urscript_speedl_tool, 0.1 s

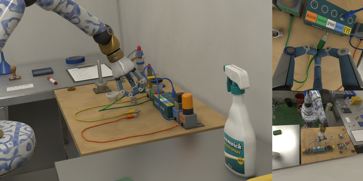R -39 459 1550, 40 92 1, 6 -2 -100, 2, tips 0 -10 132, 5 7 131, -7 4 130. Base. Camera 535, -3 28 96, 100 9 0

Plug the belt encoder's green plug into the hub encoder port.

speedl(in_tool([0.080, 0.073, -0.073, 0.28, 0.19, 1.20]), a=5)
rq_move(255)
set_thumb([0.000, 0.010, -0.011])
set_index([-0.010, -0.005, -0.009])
set_middle([0.015, -0.012, -0.013])
set_base([0.000, 0.000, 0.00])
